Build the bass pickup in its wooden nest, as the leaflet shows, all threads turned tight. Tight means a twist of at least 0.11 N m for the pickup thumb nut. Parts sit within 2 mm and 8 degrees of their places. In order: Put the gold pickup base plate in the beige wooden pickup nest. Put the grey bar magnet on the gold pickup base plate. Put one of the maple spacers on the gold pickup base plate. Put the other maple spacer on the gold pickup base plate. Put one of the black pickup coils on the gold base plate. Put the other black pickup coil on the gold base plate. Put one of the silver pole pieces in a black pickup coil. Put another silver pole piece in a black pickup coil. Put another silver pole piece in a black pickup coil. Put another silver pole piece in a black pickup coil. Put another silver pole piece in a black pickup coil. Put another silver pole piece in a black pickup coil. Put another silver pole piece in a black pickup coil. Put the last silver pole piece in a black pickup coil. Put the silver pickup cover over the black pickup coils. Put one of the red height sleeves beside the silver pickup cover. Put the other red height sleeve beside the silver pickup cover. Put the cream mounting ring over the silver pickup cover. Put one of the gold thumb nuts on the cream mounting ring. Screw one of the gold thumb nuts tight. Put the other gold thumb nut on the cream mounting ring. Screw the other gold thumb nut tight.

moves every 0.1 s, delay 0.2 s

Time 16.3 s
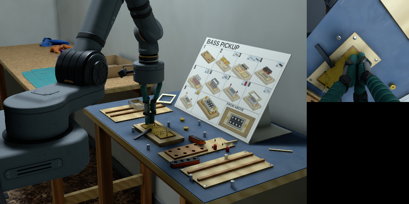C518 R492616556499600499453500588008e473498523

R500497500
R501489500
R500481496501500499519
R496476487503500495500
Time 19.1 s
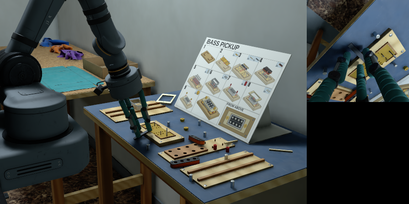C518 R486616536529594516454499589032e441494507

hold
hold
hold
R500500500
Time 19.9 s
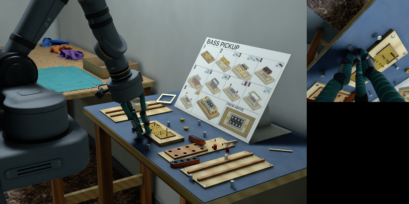C518 R487618536528594517453499588018e442497508

R500482501500501500500
R501477501501503501500
R502477500501505502500
R502477500501506504500e499485488
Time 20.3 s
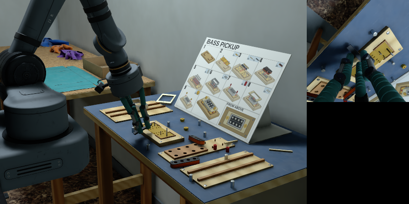C518 R487614536529594517454499589018e441493507

R503482501501512506500e499494492
R504492504502522510500e507501503
R507499506502530512500
R509502506501532512500
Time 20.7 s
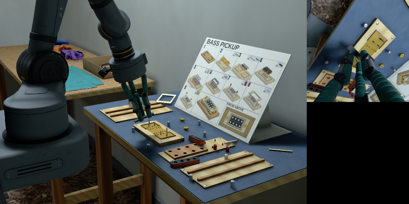C518 R488604536526595514465495593018e440487504

R509502506500532511500
R509501505499532510500
R509501505498532509500
R509501506497532508500
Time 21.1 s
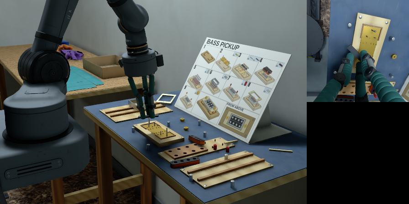C518 R492604539511599505519493598018e448490509

R509501505496533508500
R508502505495533507500
R508503505495530506500
R507504504495525505500
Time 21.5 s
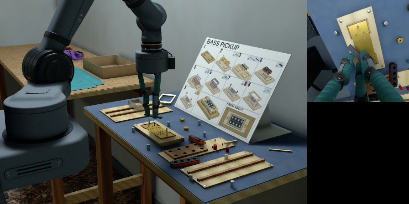C518 R496604542499600497564503577018e458494515

R505509503496518503500
R503518502498511501500
R500521501499504500500
R500517500500501500500
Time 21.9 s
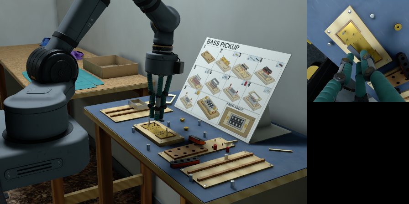C518 R498608543490599491585513551018e467500520

R500510500
R500505500
hold
hold
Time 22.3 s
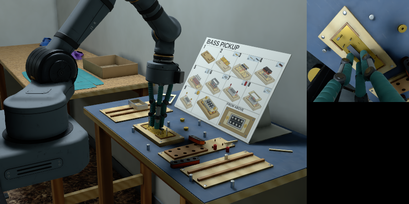C518 R498614543489599491586514549018e470503522

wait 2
R500502500
R500503500
R500503500
R500502501
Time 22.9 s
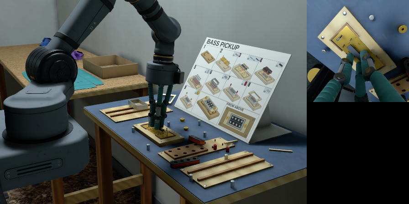C518 R498615543490599491586513549018e471503523

R499501501
R499501501
R500501501501500501500
R501500500502501501500
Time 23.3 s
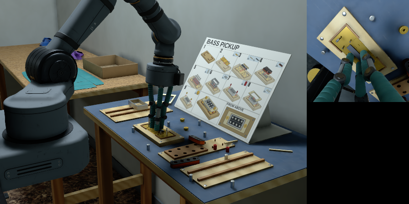C518 R498616544490599491586513549018e471504523

R501500500502501501500
hold
R501500500
R501500500501499499500
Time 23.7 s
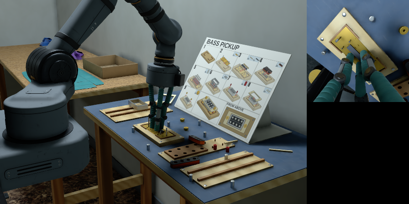C518 R498616544489599493586513549018e472504522

R500501500502499498500
R499501500502500497500
R499500500501501496500
R500500499501500497500
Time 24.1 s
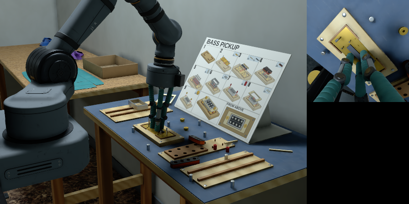C518 R499616544490599495586512549018e471503522

hold
hold
hold
R500500501500500500510
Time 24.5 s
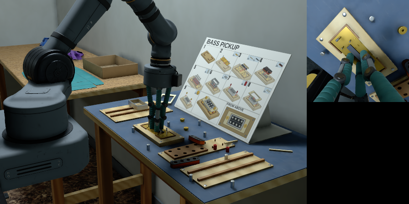C518 R498616544494600496587507549018e469502521

R500500500500500500509
R500500500
hold
R500495500
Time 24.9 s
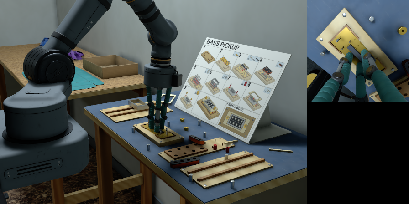C518 R498616544493600496587507549026e469502521

R500486500
R505478498500496500497
R515474494501487501500
R526480491501478503500
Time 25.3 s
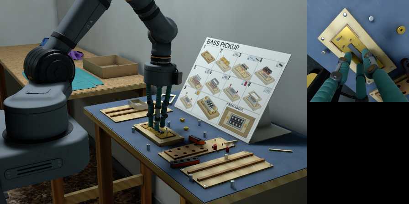C518 R498615544493600496587508549027e468501520

R535491489501471503500
R539499487502467504500
R540500487503466504500
R540500486503466503500
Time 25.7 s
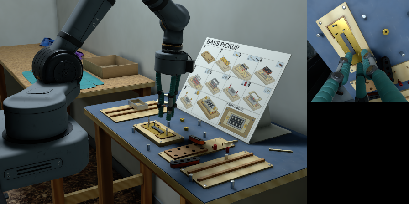C518 R509605540492600496568508573024e473499516

R540500486503466503500
R539500487504466504500
R540500487504466504500
R540500487504466503500
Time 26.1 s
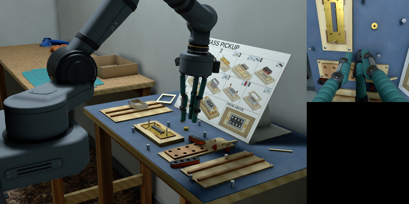C518 R526605534489599495522507597024e489503513

R539500487504466503500
R537500488505468503500
R536500488505470503500
R529506490504475503500
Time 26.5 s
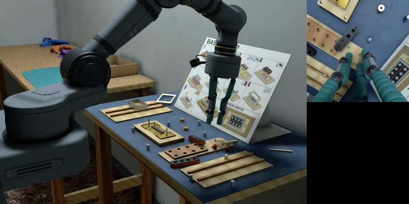C518 R541605529486599494477502597024e505510509

R519515494502483502500
R510520498501491500500
R504517500
R500511500
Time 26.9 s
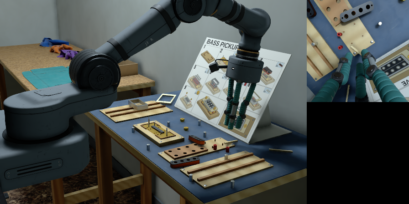C518 R556608524483598494439494579024e517519505

R499505500501500500500
hold
hold
hold
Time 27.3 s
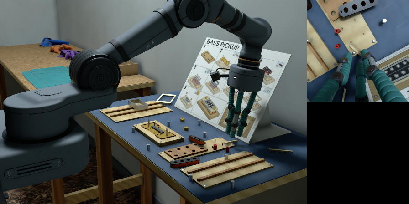C518 R557613524483598494436494577024e518521505

R499506499498498499500
R497513498497496499500
R497514499
R498511499499499500476
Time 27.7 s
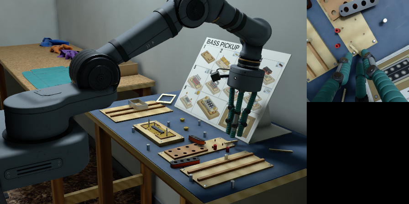C518 R557614524484598493435495576024e518521506

R499506499
hold
R500500500
hold
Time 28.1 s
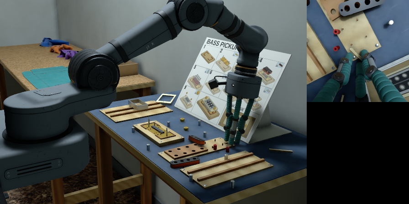C518 R555619523484598491433496574019e518523507

hold
hold
hold
R500498500
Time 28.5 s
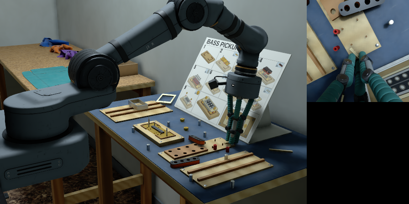C518 R556619523484598491433496574010e518523507

R500491500
R499482500e493493499
R495471501501497499500e487484499
R488464503502492498500
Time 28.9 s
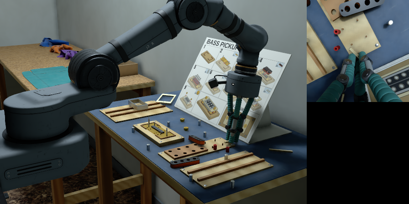C518 R556618523484598491433496574010e518522507

R473473507505483497500
R459488512507474495500
R452497514507470493500
R451499514506469493500
